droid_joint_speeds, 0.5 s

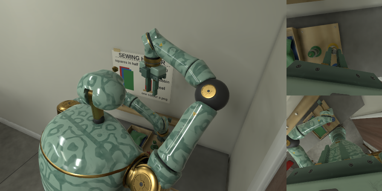R joints 146 14 -87 89 -88 130 -137, 316 -19 1354, 0 0 -100, -13 -99 0, 30. L joints 88 10 -108 91 84 -82 111, 494 -5 896, 34 -2 -94, -7 -100 -1, 17. Torso joints 358. Base. Camera -196 -446 1749, 62 58 -53, 68 -73 1

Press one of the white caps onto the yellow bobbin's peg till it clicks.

[0.00, 0.00, 0.00, 0.00, 0.00, 0.00, 0.00, 0.73, -0.02, 0.00, -0.01, -0.01, -0.02, 0.01, 0.00, 0.91, 0.000, 0.000, 0.000, 0.000]
